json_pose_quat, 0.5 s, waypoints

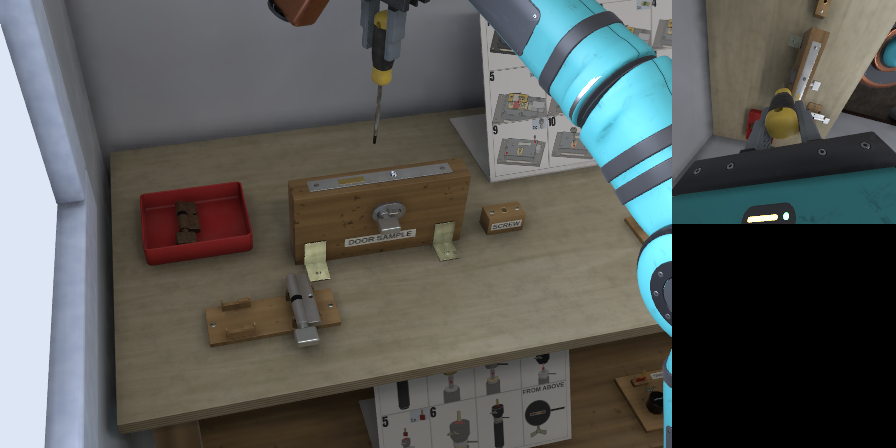R 701 -311 314, 0 0 -100, -96 30 0, 32. Base. Camera 307 473 800, 37 -64 -68, -86 -52 2
{"arm": {"position": [0.701, -0.311, 0.314], "rotation": [0.000, -0.594, 0.805, -0.003], "gripper": 0.032}, "base": [0.000, 0.000, 0.000]}

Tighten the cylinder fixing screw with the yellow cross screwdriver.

{"arm": {"position": [0.664, -0.275, 0.310], "rotation": [0.000, -0.642, 0.766, -0.003], "gripper": 0.022}}
